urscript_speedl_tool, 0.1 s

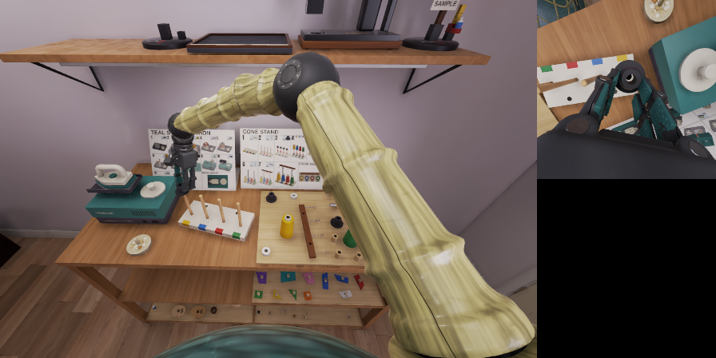R -325 546 596, -15 97 -18, -77 0 64, 33. Base. Camera 742, 0 66 75, 100 0 0

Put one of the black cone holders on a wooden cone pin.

speedl(in_tool([-0.021, 0.007, 0.079, 0.00, 0.00, 0.00]), a=5)
rq_move(208)
set_base([0.000, 0.000, 0.00])
